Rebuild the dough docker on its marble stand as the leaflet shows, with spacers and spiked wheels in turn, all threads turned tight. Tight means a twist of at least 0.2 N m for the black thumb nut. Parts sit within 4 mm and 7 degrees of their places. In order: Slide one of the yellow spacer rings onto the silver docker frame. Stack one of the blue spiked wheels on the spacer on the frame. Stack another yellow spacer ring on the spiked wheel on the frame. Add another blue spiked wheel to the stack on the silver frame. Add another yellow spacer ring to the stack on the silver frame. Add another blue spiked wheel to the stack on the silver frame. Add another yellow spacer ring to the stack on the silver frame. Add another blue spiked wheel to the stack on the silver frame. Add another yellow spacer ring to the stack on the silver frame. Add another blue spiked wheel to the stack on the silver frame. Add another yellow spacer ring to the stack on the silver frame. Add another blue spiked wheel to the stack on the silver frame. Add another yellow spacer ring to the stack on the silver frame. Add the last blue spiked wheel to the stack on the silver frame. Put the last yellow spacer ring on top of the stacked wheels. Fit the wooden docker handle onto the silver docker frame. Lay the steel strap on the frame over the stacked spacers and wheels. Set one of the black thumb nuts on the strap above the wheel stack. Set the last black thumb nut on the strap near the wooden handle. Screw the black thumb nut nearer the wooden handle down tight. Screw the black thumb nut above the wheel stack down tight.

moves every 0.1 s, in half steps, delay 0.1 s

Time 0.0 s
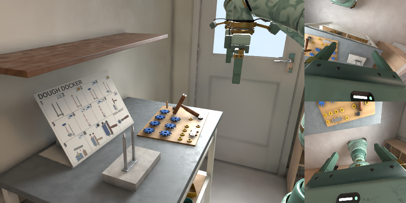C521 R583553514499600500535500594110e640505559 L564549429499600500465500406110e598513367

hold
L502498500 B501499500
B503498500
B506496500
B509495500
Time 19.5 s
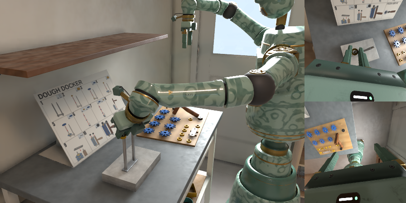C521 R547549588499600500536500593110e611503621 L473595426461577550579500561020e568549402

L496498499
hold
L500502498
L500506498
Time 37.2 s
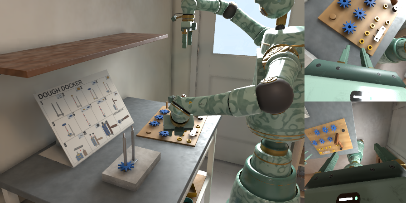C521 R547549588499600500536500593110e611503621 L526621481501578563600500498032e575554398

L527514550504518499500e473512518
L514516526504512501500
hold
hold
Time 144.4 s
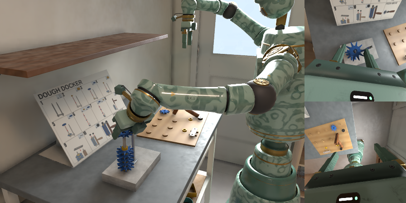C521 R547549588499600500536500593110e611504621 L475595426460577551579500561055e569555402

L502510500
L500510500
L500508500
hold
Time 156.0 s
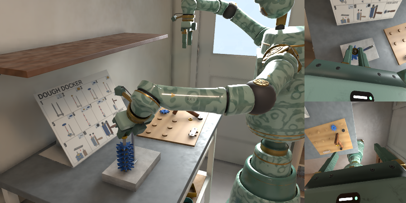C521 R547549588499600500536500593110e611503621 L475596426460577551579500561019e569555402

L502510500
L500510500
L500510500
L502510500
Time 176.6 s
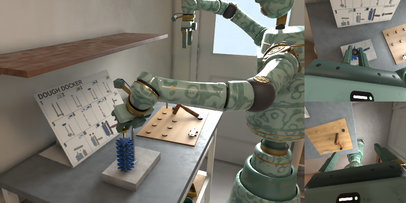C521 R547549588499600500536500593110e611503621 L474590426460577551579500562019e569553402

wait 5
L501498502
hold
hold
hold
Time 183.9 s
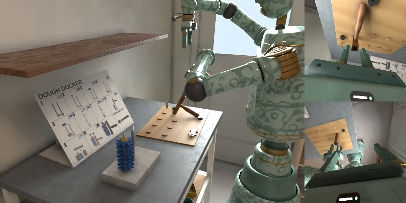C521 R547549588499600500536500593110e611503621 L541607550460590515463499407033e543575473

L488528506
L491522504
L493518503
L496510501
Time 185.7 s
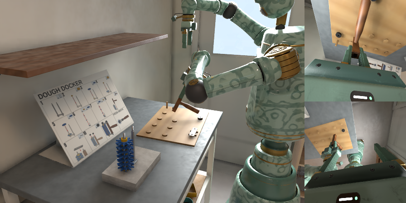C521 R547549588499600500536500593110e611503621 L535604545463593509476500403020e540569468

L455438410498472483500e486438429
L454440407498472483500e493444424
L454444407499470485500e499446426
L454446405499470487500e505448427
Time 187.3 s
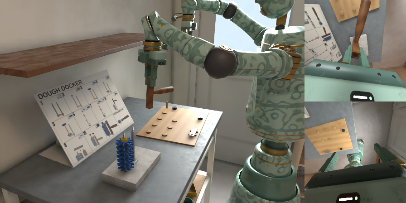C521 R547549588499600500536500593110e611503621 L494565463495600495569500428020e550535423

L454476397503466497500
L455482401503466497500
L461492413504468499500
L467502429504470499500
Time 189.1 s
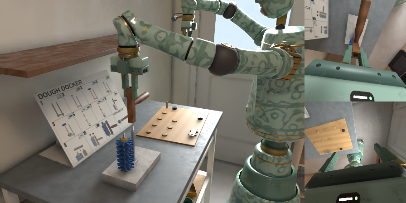C521 R547549588499600500536500593110e611503621 L481567437500600500590500457020e550534423

L501510502
L502510500500498500500
L502510500
L502510500
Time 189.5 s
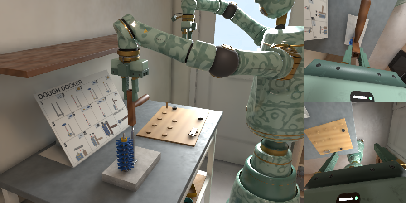C521 R547549588499600500536500593110e611503621 L482570438500600500591500458020e550535423

L502510500
L502510499
L502510499
L500510500
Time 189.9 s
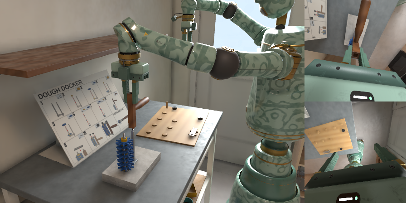C521 R547549588499600500536500593110e611503621 L482572437500600500591500458020e550537422

L500510500
L502510500
L502508500
hold
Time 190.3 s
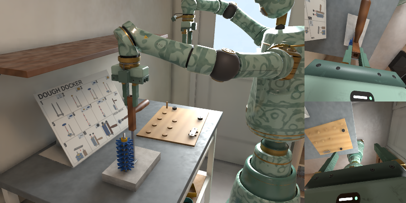C521 R547549588499600500536500593110e611503621 L482574437500600500591500458020e550538421

hold
hold
L502508500
L502520500
L500540498
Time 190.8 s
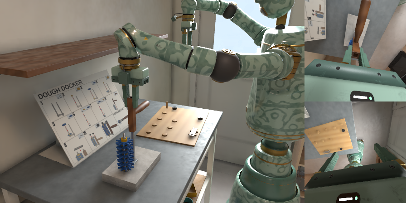C521 R547549588499600500536500593110e611503621 L482576437500600500591500458020e551539421

L500558500
L502578500
L502586500
L502582499
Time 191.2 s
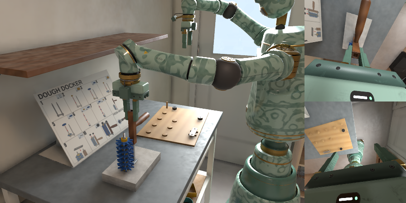C521 R547549588499600500536500593110e611503621 L482592438500600500591500458020e552545419

L502570499
L502548500
L500528500
L500512500
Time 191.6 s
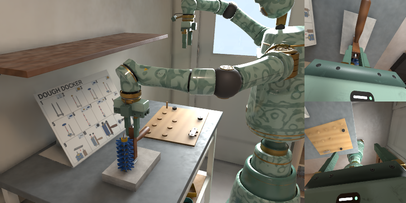C521 R547549588499600500536500593110e611503621 L481603437500600500591500458020e552550418

L502506500500500500512
hold
hold
hold
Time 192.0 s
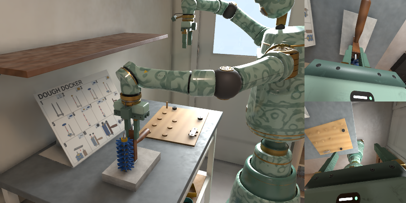C521 R547549588499600500536500593110e611503621 L482604437500600500591500458032e552550418

hold
hold
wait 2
L500488500500502500540
L502474500500504500540
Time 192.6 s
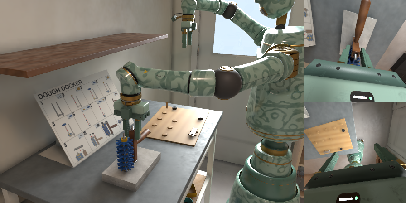C521 R547549588499600500536500593110e611503621 L482603437500600500590500457049e552550418

L503450503500508500540
L509432506500512500518
L527428525500526500500
L549442544500540500500
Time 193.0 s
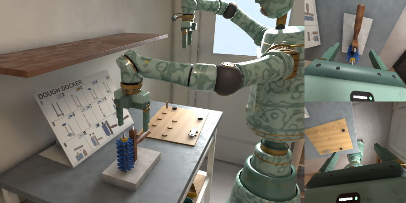C521 R547549588499600500536500593110e611503621 L484591440499600500585500448090e553546417

L566476561500548498500
L574510569500550498500
L578532572500550498500
L576536569500550498500
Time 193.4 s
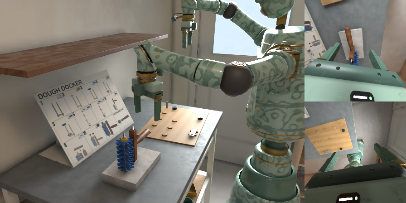C521 R547549588499600500536500593110e611503621 L498591453499600500562500422090e558546411

L578536570500548498500
L580538570500548498500
L581540568500546498500
L579542568501544496500
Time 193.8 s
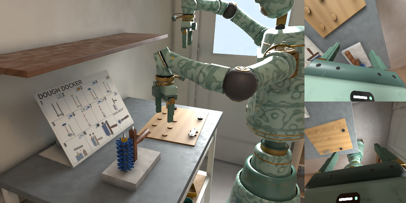C521 R547549588499600500536500593110e611503621 L516600468499600499529500404090e559549409

L577544567501542496500
L576546571502540499500
L572546570502538499500
L572546570500538498500
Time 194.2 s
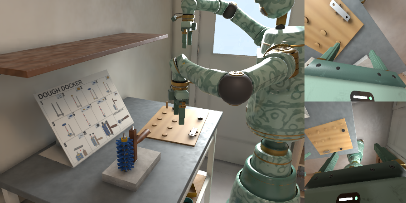C521 R547549588499600500536500593110e611503621 L530608481499600500504500400090e557553413

L570546570500536498500
L568548569500536500500
L562546562502534500500
L550542549502532499500
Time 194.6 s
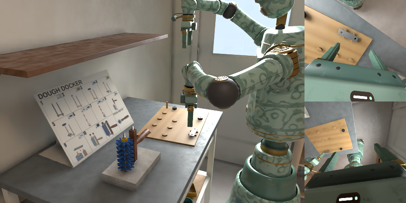C521 R547549588499600500536500593110e611503621 L545619496500600500475500403090e550560423

L532534530500524498500
L517526514500516500500
L505514505
L502504500
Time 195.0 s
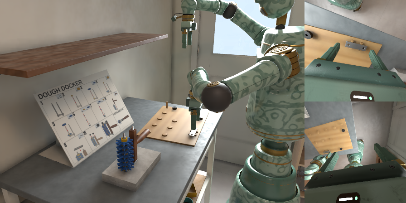C521 R547549588499600500536500593110e611503621 L548624499500600500466500406090e549564427

hold
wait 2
L499508498500502500500
L497518497
L495530497500502500500
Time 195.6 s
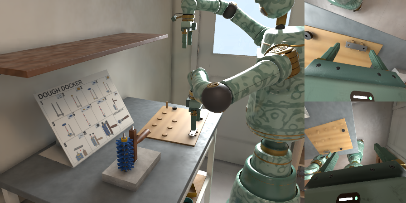C521 R547549588499600500536500593110e611503621 L548626499500600500465500406090e549565426

L493536496500502500500
L497532497
L499522498
L500512500
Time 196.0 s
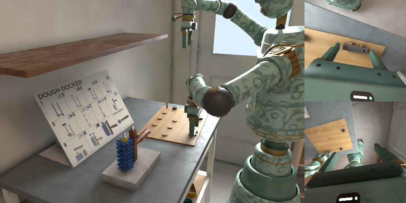C521 R547549588499600500536500593110e611503621 L546632498500600500464500407090e551568426

hold
hold
L500498500500502500478
hold
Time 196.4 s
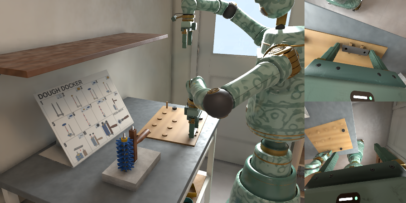C521 R547549588499600500536500593110e611503621 L546633498500600500464500407090e551569426

hold
hold
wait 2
L500488498
L497476495
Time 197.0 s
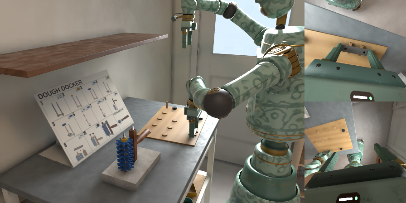C521 R547549588499600500536500593110e611503621 L546631498500600500463500407077e551568426

L483460484
L468450468
L454442452
L442440441500502500500
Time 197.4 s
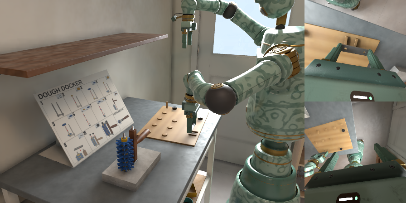C521 R547549588499600500536500593110e611503621 L540622492500600500463500407077e552562421

L437442436
L433442435
L435444436
L433444435
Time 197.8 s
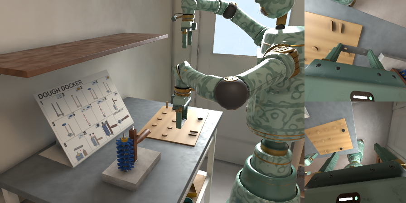C521 R547549588499600500536500593110e611503621 L525609478500600500462500407077e557555413

L433444437
L433444437
L435446436
L433448435
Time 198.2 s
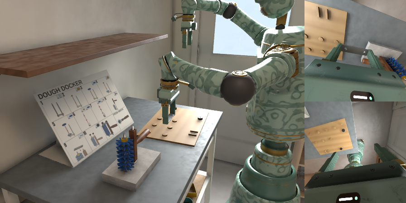C521 R547549588499600500536500593110e611503621 L512599466500600500462500407077e559551410

L431452433500502500500
L430456430
L428464428498502501500
L429472426498504501500
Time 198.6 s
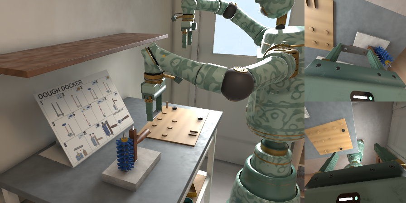C521 R547549588499600500536500593110e611503621 L497590451501600501461501408077e557548412

L427478424
L427484424499504504500
L434494431499506504500
L448506443
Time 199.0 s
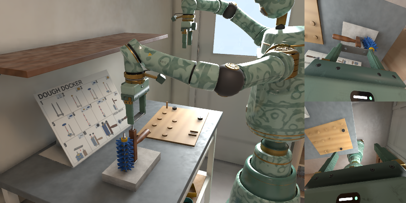C521 R547549588499600500536500593110e611503621 L481587435501600502457502410077e552547419

L467516466498502501500
L487520485
L497514497
hold
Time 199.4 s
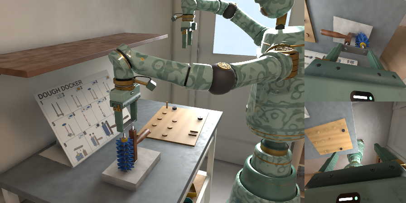C521 R547549588499600500536500593110e611503621 L478590431500600501457501410077e549548422

hold
L502500500
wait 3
L500502500
L500506498500502500500
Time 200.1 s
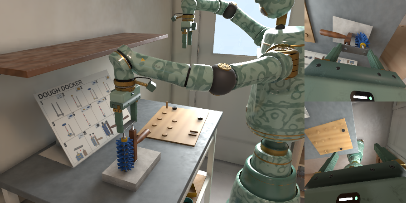C521 R547549588499600500536500593110e611503621 L478591431500600500457500410077e549549422

L500508498
L501510496
L501510496
L500510498
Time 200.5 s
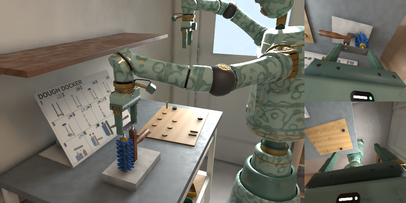C521 R547549588499600500536500593110e611503621 L478593431500600500456500410077e549550422

L502510500
L500498500
L500498500
hold
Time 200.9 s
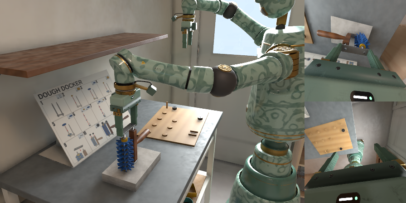C521 R547549588499600500536500593110e611503621 L478593431500600500456500410077e549550422

hold
hold
hold
hold
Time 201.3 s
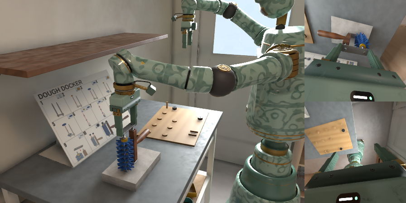C521 R547549588499600500536500593110e611503621 L478593431500600500456500410077e549550422

L502498500
L502496500
hold
L500496502
hold
L501498502
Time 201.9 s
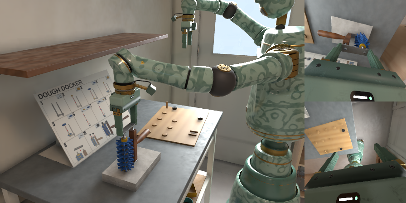C521 R547549588499600500536500593110e611503621 L478593431500600500456501410077e549549423

L502502500
L502508500
L500510500
L500498500
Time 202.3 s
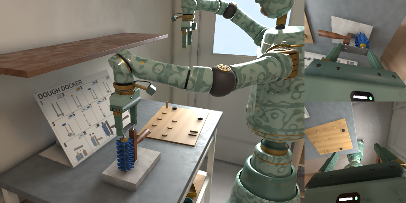C521 R547549588499600500536500593110e611503621 L478593431500600500456500410077e549550422

hold
hold
hold
hold
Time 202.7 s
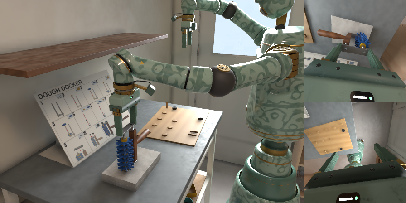C521 R547549588499600500536500593110e611503621 L478593431500600500456501410077e549550423

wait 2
L502498500
L502496500
L502496499
L503496497
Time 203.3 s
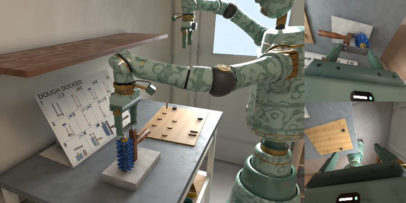C521 R547549588499600500536500593110e611503621 L478593431500600500456500410077e549549422

L503498495
hold
L502502500
L502506500
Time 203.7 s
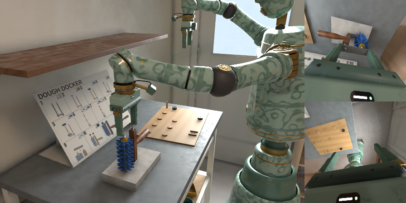C521 R547549588499600500536500593110e611503621 L478593430500600500456501410077e550550422

L502510500
L500514500
L500498500
hold
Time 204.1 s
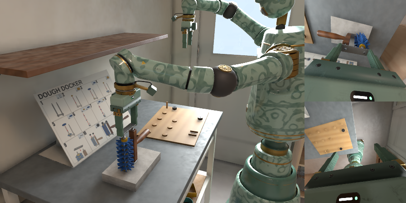C521 R547549588499600500536500593110e611503621 L478593431500600500456500410077e550550422

hold
hold
hold
hold
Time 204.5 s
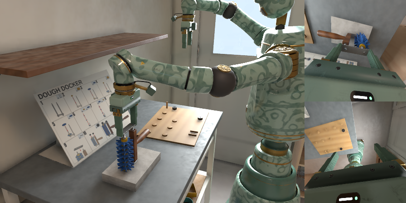C521 R547549588499600500536500593110e611503621 L478593431500600500456501410077e549550422

hold
L502496499
L504494501
L503496503
hold
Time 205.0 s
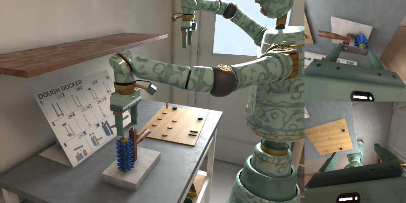C521 R547549588499600500536500593110e611503621 L478593431500600500456500410077e550550422

L501500502
L501502502
L502506500
L502508500
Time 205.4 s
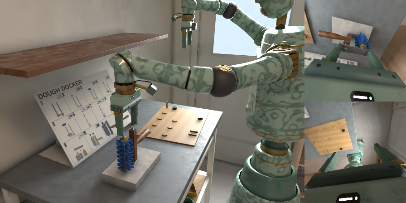C521 R547549588499600500536500593110e611503621 L478593431500600500456500410077e550550422

L502510500
L500498500
hold
hold
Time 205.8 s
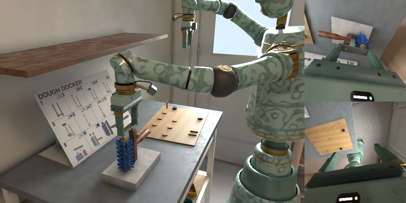C521 R547549588499600500536500593110e611503621 L478593431500600500456500410077e550550422

hold
hold
hold
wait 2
L500496498
